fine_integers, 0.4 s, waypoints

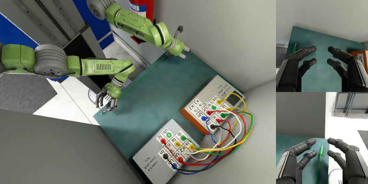R 280 -148 53, 4 -89 -46, -100 -4 0, 28, tips 19 -22 147, 18 22 147, -18 22 147, -18 -22 147. L 423 346 118, 31 52 -79, 94 -5 34, 28, tips 18 22 146, 18 -22 147, -18 -22 147, -18 22 147. Base. Camera 542 -99 746, -24 19 -95, 76 65 -6
28011,-14824,5314,15938,-15290,9685,2766,1863,-2195,14675,1842,2171,14667,-1842,2182,14663,-1842,-2197,14657,42288,34568,11793,-19643,-20641,-9395,2772,1827,2179,14649,1842,-2193,14662,-1842,-2152,14658,-1842,2161,14663,0,0,0

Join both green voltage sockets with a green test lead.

28662,-15243,4189,15687,-15587,9424,1871,1863,-1695,14675,1842,1671,14667,-1842,1682,14663,-1842,-1697,14657,42313,34584,11804,-19641,-20642,-9400,2796,1820,2118,14632,1842,-2205,14659,-1842,-2162,14653,-1842,2171,14658,0,0,0
